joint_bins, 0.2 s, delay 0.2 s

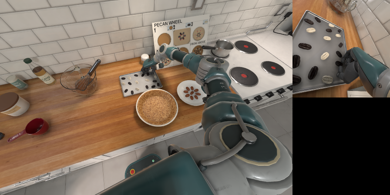R joints 64 44 -79 49 117 -53 -69, 645 -286 0, 0 1 -100, 55 84 1, 4, tips 17 33 106, 18 61 108, 6 43 74, -10 40 66, -22 39 59. Torso joints 818. Base. Head -24 58. Camera 116 -32 614, 48 -22 -85, -41 -91 0

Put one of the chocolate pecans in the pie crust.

128 128 128 128 128 128 128 1 129 129 128 129 127 128 128 128 127 128 128 127 128 128 126 128 128 128 128 128 128
